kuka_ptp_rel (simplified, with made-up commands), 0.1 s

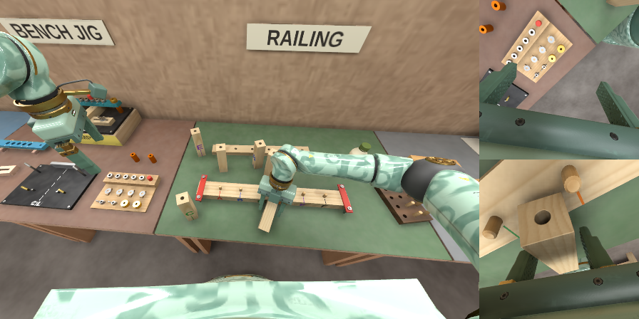R joints 65 34 -92 99 -124 90 61, 348 -114 851, -31 14 -94, -40 -91 0, 55. L joints 78 69 -61 114 139 -133 26, 406 352 1105, -1 0 -100, -92 -40 1, 110. Torso joints 387. Base. Head -1 52. Camera 125 -2 1417, 62 -1 -78, -2 -100 0

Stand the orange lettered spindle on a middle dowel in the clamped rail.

R: PTP_REL {A1 0.11, A2 0.04, A3 0.03, A4 0.00, A5 0.07, A6 0.08, A7 -0.08}
R: GRIP(14.9)
